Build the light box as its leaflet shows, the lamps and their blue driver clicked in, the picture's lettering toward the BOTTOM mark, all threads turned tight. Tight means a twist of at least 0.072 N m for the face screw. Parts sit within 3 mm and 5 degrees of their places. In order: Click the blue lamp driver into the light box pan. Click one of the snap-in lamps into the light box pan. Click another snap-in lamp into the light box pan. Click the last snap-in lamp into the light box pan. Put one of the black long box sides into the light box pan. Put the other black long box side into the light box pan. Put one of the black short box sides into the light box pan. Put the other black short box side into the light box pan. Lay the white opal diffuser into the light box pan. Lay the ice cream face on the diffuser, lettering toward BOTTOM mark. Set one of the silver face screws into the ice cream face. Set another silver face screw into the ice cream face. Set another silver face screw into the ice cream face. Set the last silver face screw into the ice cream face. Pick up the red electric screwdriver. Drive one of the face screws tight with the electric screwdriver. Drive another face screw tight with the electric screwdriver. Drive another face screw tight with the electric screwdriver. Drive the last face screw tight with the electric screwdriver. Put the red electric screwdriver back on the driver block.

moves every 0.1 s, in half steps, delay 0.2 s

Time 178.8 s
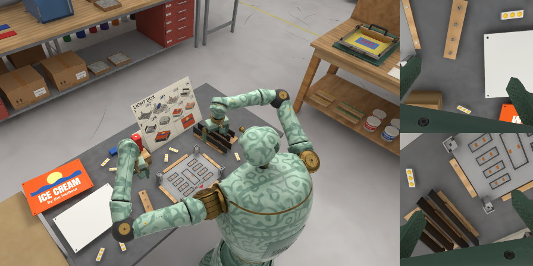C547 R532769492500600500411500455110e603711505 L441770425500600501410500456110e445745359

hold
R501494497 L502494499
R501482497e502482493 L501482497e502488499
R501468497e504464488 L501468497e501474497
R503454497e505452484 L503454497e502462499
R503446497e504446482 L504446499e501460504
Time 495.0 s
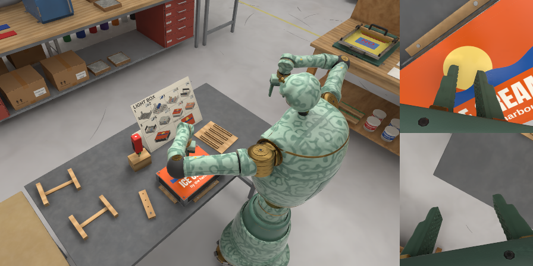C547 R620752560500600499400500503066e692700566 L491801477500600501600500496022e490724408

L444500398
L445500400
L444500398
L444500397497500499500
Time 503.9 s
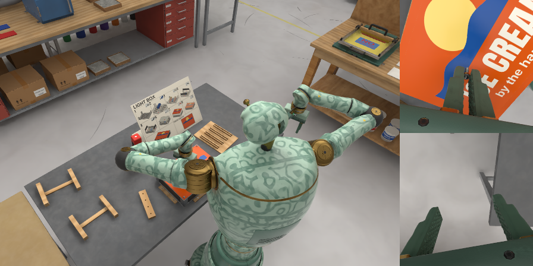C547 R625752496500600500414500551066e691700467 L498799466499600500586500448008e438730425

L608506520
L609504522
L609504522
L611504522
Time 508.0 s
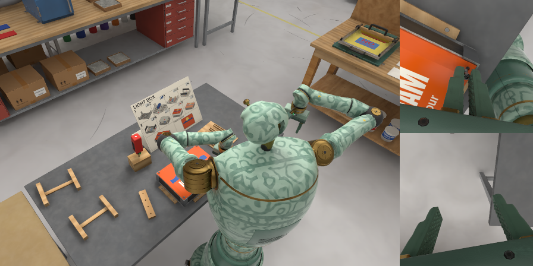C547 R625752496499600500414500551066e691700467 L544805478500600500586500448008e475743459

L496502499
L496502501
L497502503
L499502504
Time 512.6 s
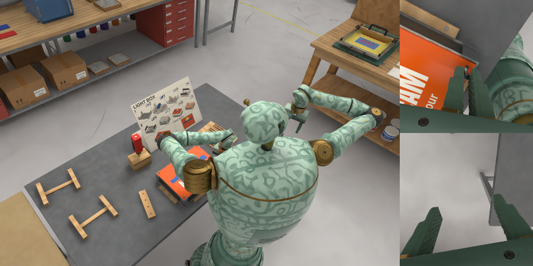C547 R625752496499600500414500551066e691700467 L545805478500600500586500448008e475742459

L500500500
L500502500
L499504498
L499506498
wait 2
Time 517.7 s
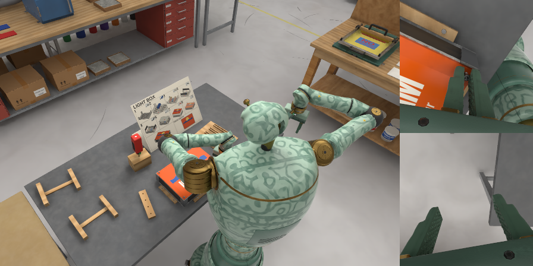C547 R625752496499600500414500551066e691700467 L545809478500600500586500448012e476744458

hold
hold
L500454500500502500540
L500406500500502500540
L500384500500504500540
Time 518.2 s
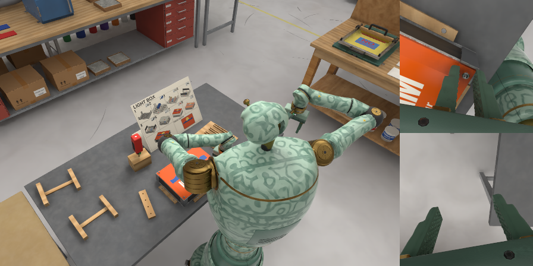C547 R625752496499600500414500551066e691700467 L545808477500600500586500448020e476745458

L498386501500506500500
L494386502500508500500
L486390503498508501500
L463400504498508501500e471436495
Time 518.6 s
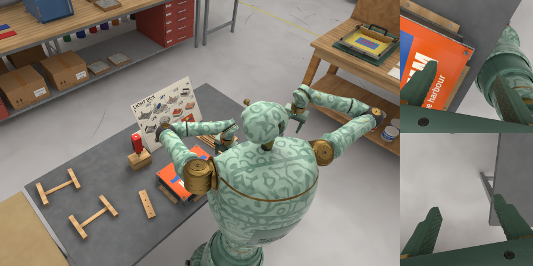C547 R625752496499600500414500551066e691700467 L545785478501600501583500445073e474732462

L439410508498510501500e451442479
L413434511498510501500e431452460
L398454511500510500500e424462445
L390474512500510500500
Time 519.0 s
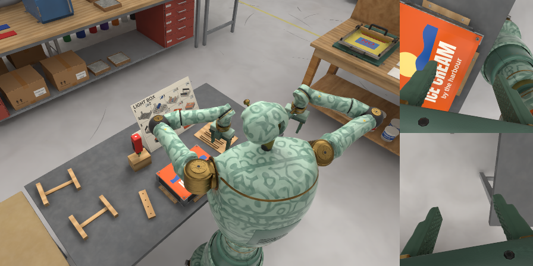C547 R625752496499600500414500551066e691700467 L535765479500600500579500439073e467718461

L388488513499508503500
L386496513499508503500
L386498513501508502500
L386498513500506500500
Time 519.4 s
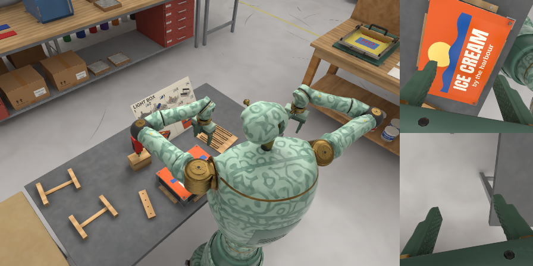C547 R625752496499600500414500551066e691700467 L513760482500600500575500434073e451712449

L386500513500506500500
L388500513499508503500
L386498513499508503500
L386498513501508502500
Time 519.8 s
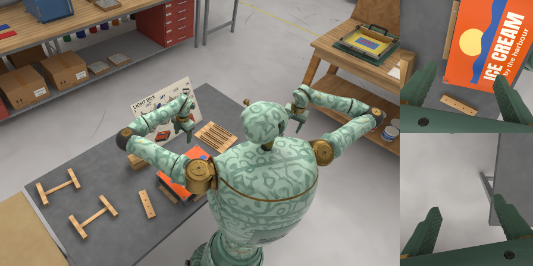C547 R625752496499600500414500551066e691700467 L486760485501600500571499429073e439709430

L388500513501506502500
L390500512501506502500
L388500513501508502500
L388498513501508502500
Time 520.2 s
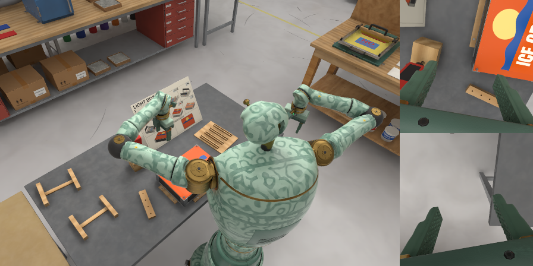C547 R625752496499600500414500551066e691700467 L462760488501600500567500426073e435708421

L390502512501506502500
L401518513501508502500
L415532510499508503500
L449526507
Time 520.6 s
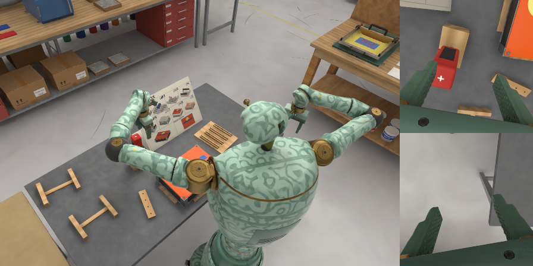C547 R625752496499600500414500551066e691700467 L442761491501600500563500423073e434708419

L482510502501502502500
hold
hold
hold
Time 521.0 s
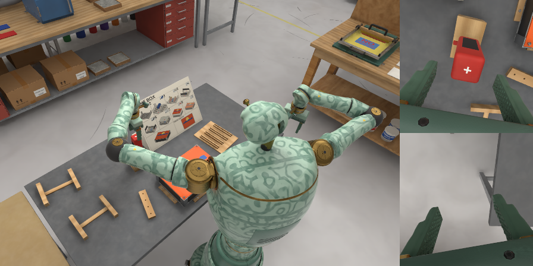C547 R625752497499600500414500551066e691700467 L433765492500600500561500420073e434709420

hold
L501498502
hold
hold
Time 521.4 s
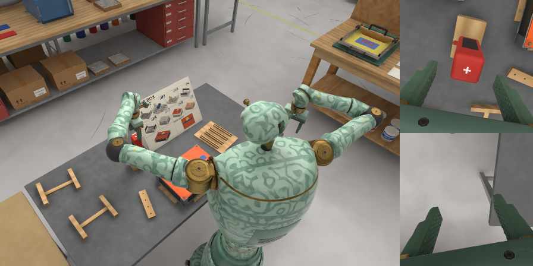C547 R625752496499600500414500551066e691700467 L433765492500600500561500421073e434709419

L502500499
hold
L500500500
L503512501
L507536502
L507556502
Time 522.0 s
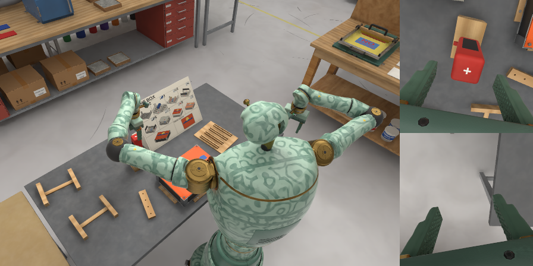C547 R625752496499600500414500551066e691700467 L433765492500600500561500421073e434709420

L504566501
L501568497
L499570498
L499558498
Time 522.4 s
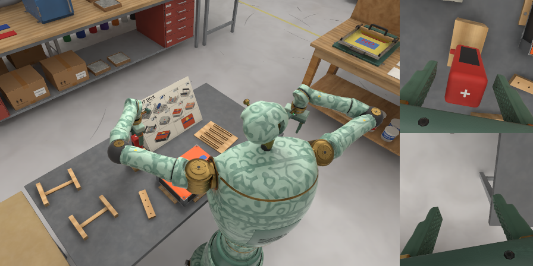C547 R625752496499600500414500551066e691700467 L434777493500600500561500421073e434713421

L499538498
L501518497
L502506499
hold
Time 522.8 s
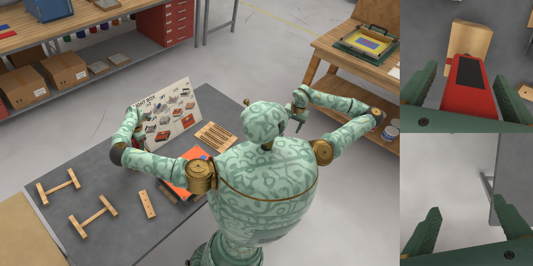C547 R625752496499600500414500551066e691700467 L434788492500600500561500421073e435719422

hold
L500500500500500500460
L499498498500500500460
L499498498500500500460
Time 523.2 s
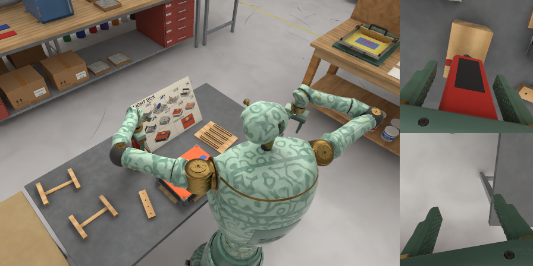C547 R625752496499600500414500551066e691700467 L434788493500600500561500421072e435719422

L500498500500500500490
L500498500500500500490
L500498500500500500490
hold
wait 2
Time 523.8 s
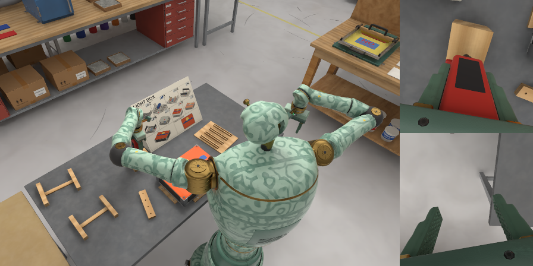C547 R625752496499600500414500551066e691700467 L434788492500600500561500421042e435719422

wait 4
L501496497
hold
hold
hold
L500452500
L500406500
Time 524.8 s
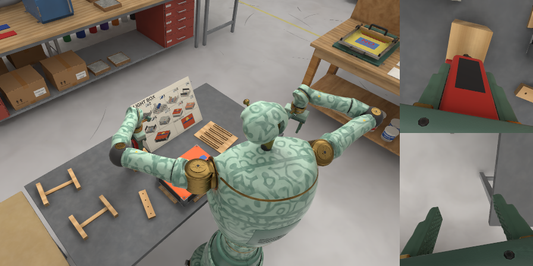C547 R625752496500600500414500551066e691700467 L434788492500600500561500421042e435719421

L500382500
L505388496
L523412475
L548440450
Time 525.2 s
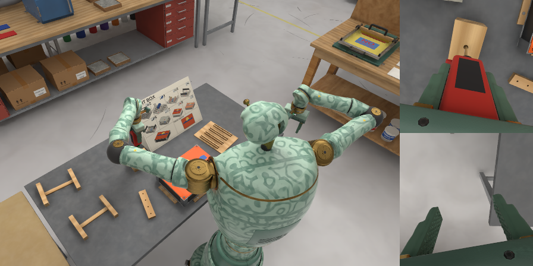C547 R625752496499600500414500551066e691700467 L434770492500600500561500421042e434713420

L565468429
L574484420
L577496417499498498500
L575504417
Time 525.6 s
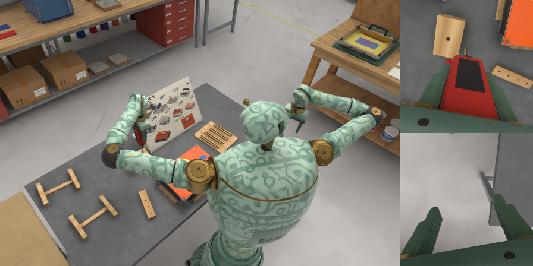C547 R625752496499600499414500551066e691700467 L444760481499600500561501421042e432708412

L563532430499500498500
L548556448
L526544472
L509516490
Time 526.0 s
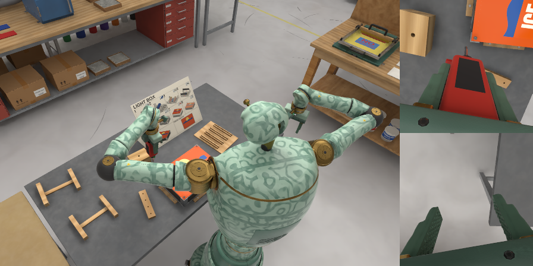C547 R625752496499600500414500551066e691700467 L458765465500600501561501421042e430710400

hold
hold
L511510507
L517522513
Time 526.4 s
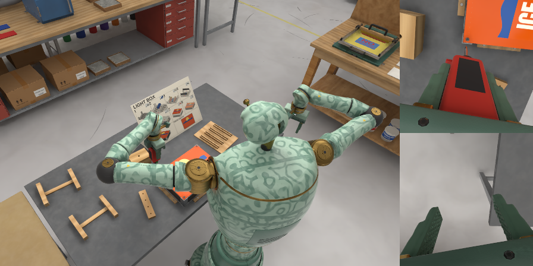C547 R625752496499600500414500551066e691700467 L460769463500600500561500421042e430712398

L514522510
L506514504
L502510499
L499512498
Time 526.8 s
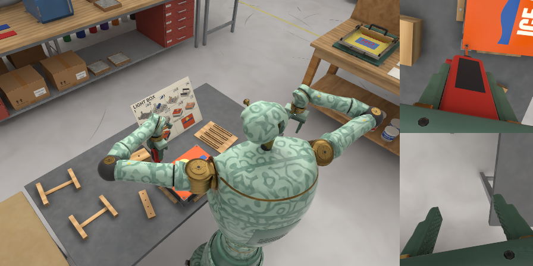C547 R625752497499600499414500551066e691700467 L463773465500600500561500421042e430713401

L499514498
hold
hold
hold
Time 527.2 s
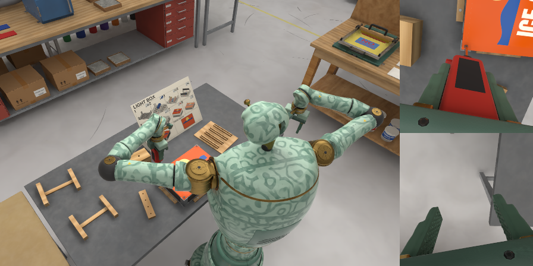C547 R625752496499600500414500551066e691700467 L463773465500600500561500421042e430713401

hold
hold
L497512499
hold
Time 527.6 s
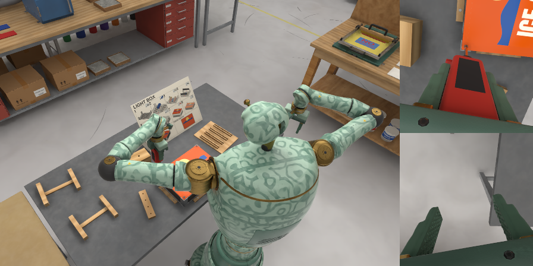C547 R625752496499600500414500551066e691700467 L463773465500600500561500421042e430713401

hold
hold
hold
hold
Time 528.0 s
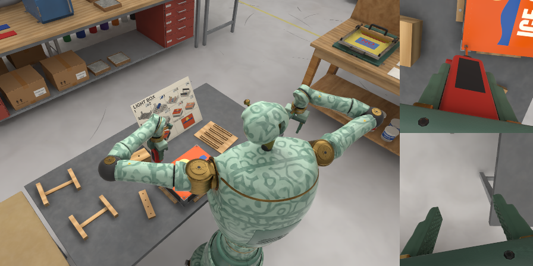C547 R625752496499600500414500551066e691700467 L463774465500600500561500421042e430713401

hold
hold
hold
hold
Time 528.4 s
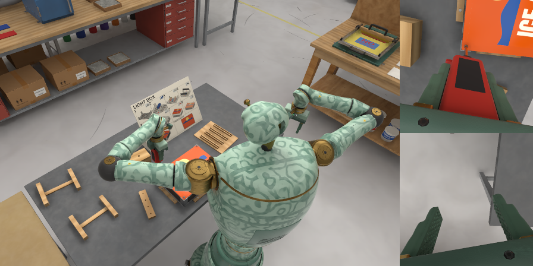C547 R625752496499600500414500551066e691700467 L463774465500600500561500421042e430713401

hold
hold
L499510498
hold
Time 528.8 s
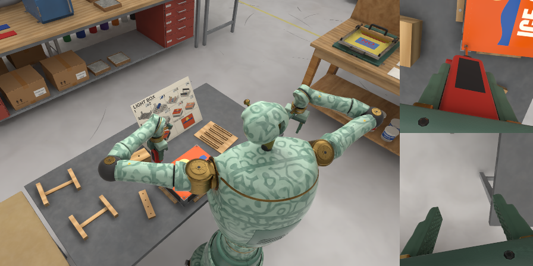C547 R625752496499600500414500551066e691700467 L463774465500600500561500421042e430713401

hold
L497510499
hold
hold
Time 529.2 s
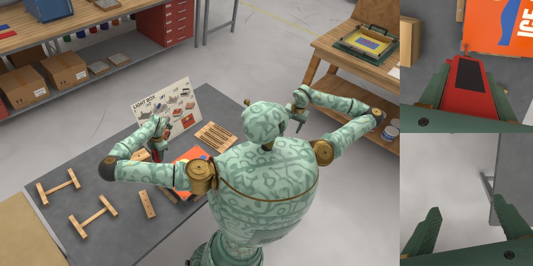C547 R625752496499600500414500551066e691700467 L463774465500600500561500421042e430713401

hold
L499510498
hold
hold
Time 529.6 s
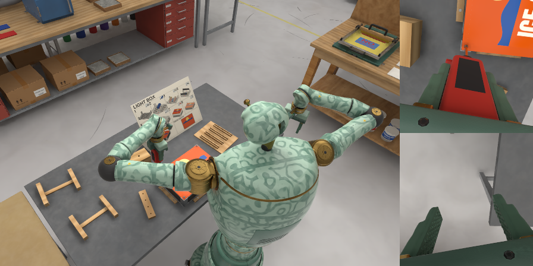C547 R625752496499600500414500551066e691700467 L463774465500600500562500421042e430713401

hold
hold
hold
hold
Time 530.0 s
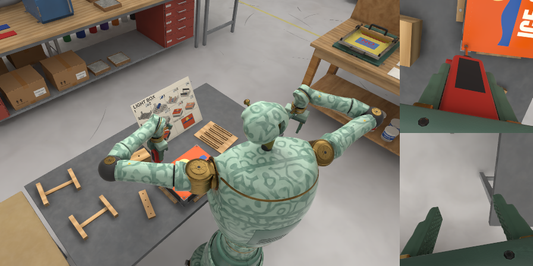C547 R625752496499600500414500551066e691700467 L463774465500600500562500422042e430714401

hold
hold
L499504498500504500500
L499498498
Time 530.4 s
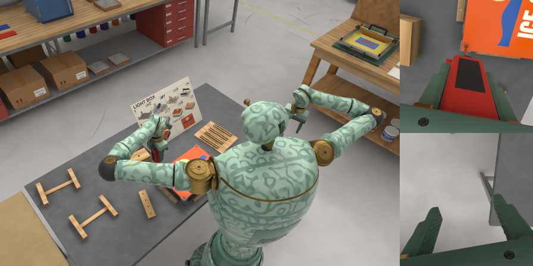C547 R625752496499600500414500551066e691700467 L463774465500600500563500422042e430714401

L499494498500502500500
L499492498500500500500
L499490498
hold
L500488500499498503500
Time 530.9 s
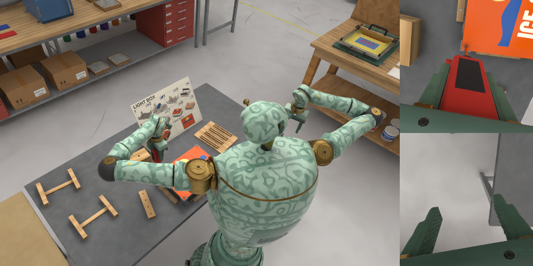C547 R625752497500600500414500551066e691700467 L463774465501600500563500423042e430714401

hold
hold
L501498497
hold
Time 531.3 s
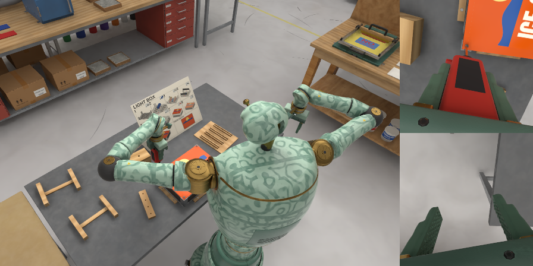C547 R625752496499600500414500551066e691700467 L463773465500600500564500423042e430713401

hold
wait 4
L501498497
hold
hold
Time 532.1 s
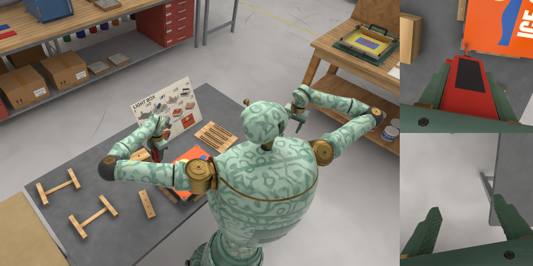C547 R625752496500600500414500551066e691700467 L463773465500600500564500423042e430713401

hold
L525486525
L553474552
L570478569
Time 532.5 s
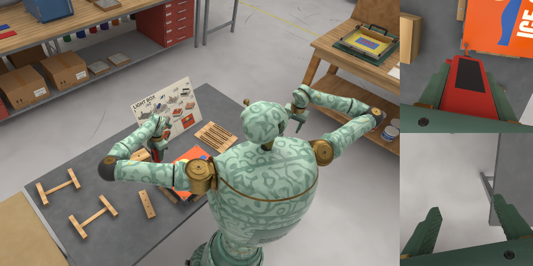C547 R625752496500600500414500551066e691700467 L463773465500600500564500423042e430713401

L576490575e526494603
L576498575502500499500e534496600
L576498575e542498598
L576498574
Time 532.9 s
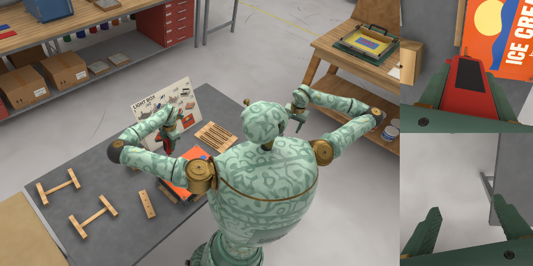C547 R625752497500600500414500551066e691700467 L480770482500600499564500423042e436712425

L576498575
L576498575
L576498575
L576498575
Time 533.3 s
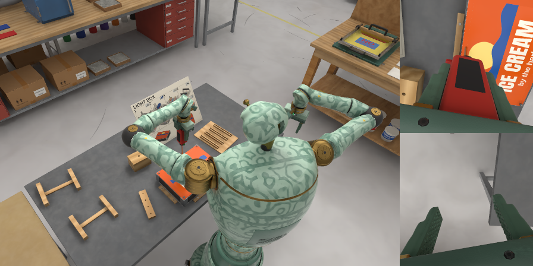C547 R625752497500600500414500551066e691700467 L494770496500600499564499423042e444712440

L572496570
L545496544
L516496516
hold
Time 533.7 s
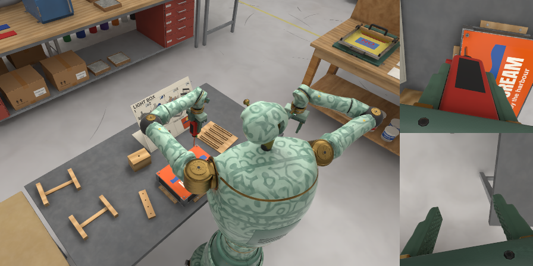C547 R625752497500600500414500551066e691700467 L510770511500600499564499423042e460713456

hold
hold
hold
L508508506
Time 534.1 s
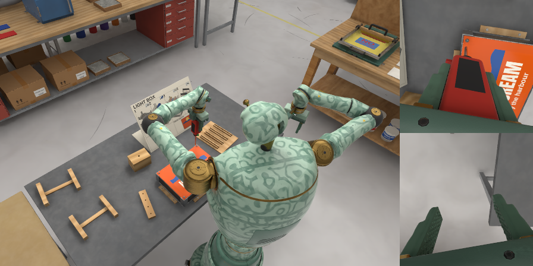C547 R625752496500600500414500551066e691700467 L510770511500600500564500423042e462713458

L515516512
L511516509
L505512503
L499510498
